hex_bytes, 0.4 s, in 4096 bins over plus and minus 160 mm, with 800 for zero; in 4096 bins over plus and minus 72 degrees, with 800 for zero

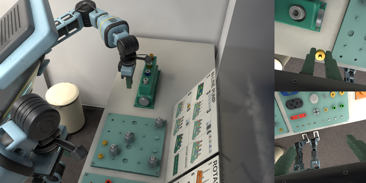R -198 603 347, 0 100 0, -17 0 -99, 110. L -43 841 933, 1 100 -1, -17 -1 -99, 20. Base. Camera 982, -1 69 72, 100 1 0

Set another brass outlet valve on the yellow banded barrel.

80080080080080080000098A3C96E7800800800FF0800800800
